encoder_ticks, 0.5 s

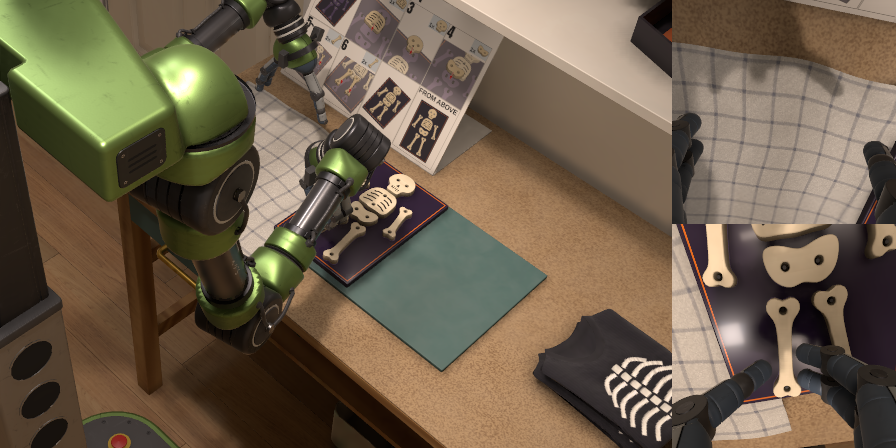R joints -12 9 101 38 -95 116, 511 -63 863, 0 0 -100, -10 -100 0, 19, tips 0 -18 145, 12 18 146, -12 18 146. L joints 1 32 73 41 -100 103, 658 164 899, -1 0 -100, 9 -100 0, 126, tips 0 75 145, 12 -74 147, -12 -74 147. Torso joints 627. Base. Camera -484 -903 2248, 53 43 -73, 69 -72 7
1914,2151,3200,2480,969,3367,19,0,-18,145,12,18,146,-12,18,146,2064,2414,2878,2512,913,3218,126,0,75,145,12,-74,147,-12,-74,147,627,0,0,2048

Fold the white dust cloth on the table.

1881,2171,3222,2473,953,3418,22,0,-20,146,12,19,146,-12,19,146,2068,2447,2819,2507,939,3189,126,0,75,145,12,-74,147,-12,-74,147,627,0,0,2048
